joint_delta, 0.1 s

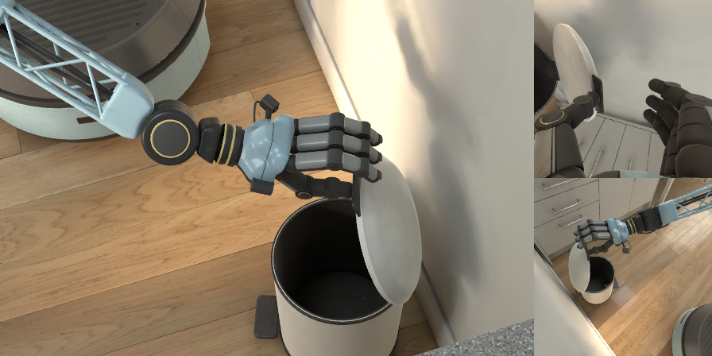R joints 23 86 56 79 50 20 -135, 908 369 635, 35 88 -32, 12 30 95, 80, tips 0 -53 176, 30 51 178, 0 51 178, -30 51 178. Torso joints 310. Camera 1522 124 1734, -50 9 -86, 28 96 -6

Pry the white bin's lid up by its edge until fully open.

R470522531460502502495498t500502500i500500500m500500500r500500500 T498
